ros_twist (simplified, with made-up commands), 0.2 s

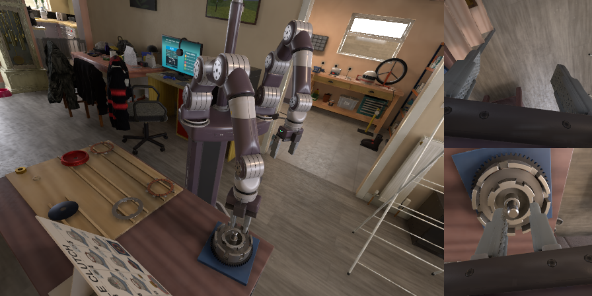R 519 -200 133, 8 4 -100, 76 64 9, 31. L 333 109 238, 0 0 -100, 0 100 0, 94. Base. Camera 841 -518 665, -73 46 -51, 45 88 15

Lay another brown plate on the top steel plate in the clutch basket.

right_twist: {linear: {x: -0.201, y: -0.109, z: -0.014}, angular: {x: -0.01, y: 0.04, z: -0.09}}
right_gripper: {position: 0.031}
left_twist: {linear: {x: 0.000, y: 0.000, z: 0.000}, angular: {x: 0.00, y: 0.00, z: 0.00}}
left_gripper: {position: 0.094}
cmd_vel: {linear: {x: 0.000, y: 0.000}, angular: {z: 0.00}}
